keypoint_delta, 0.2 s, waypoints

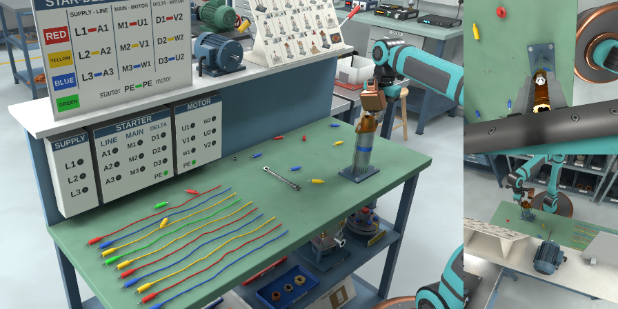R 498 609 1373, 0 100 0, 73 1 -68, 20. Base. Camera 811, 1 48 87, 100 -2 0

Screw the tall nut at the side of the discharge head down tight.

R499500500491500482511500518 B500500500
